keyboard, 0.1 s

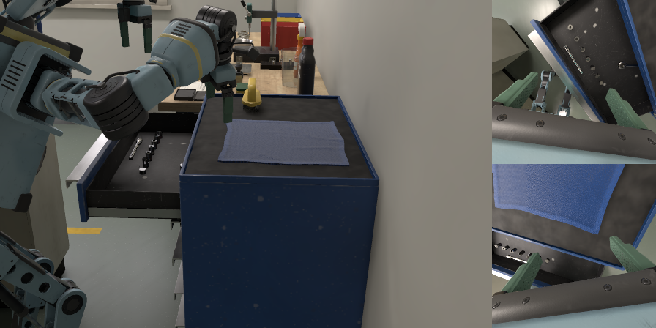R -60 393 1259, 1 97 25, 39 23 -89, 110. L -322 327 1625, 0 100 0, 69 0 -72, 110. Camera 654, 1 40 92, 100 -1 0

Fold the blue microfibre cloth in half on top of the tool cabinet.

R> d12 f7 w4 e1 j1
